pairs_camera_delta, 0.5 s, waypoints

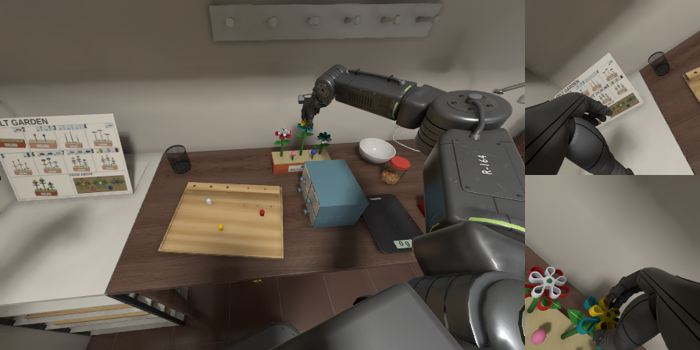R 167 -199 708, 0 69 72, -11 -72 69, 34, tips 12 16 104, 20 62 105, 5 63 105, -8 35 51, -18 33 46. L -458 38 297, 0 70 72, 36 67 -65, 81, tips 13 10 103, 18 -89 104, 3 -90 105, -11 -90 102, -24 -88 86. Base. Head -21 46. Camera 593, 0 -70 -72

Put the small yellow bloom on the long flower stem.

R: position x=+1 y=+0 z=+0 grip=+6 thumb thumb_x=+0 thumb_y=-4 thumb_z=+0 index index_x=+0 index_y=+4 index_z=+0 middle middle_x=+0 middle_y=+4 middle_z=+0 ring ring_x=+0 ring_y=+0 ring_z=+0 little little_x=+0 little_y=+0 little_z=+0 | L: position x=+0 y=+0 z=+0 rotation rx=+0.1 ry=+0.0 rz=+0.0 | base forward=+0 left=+0 turn_left=+0.0
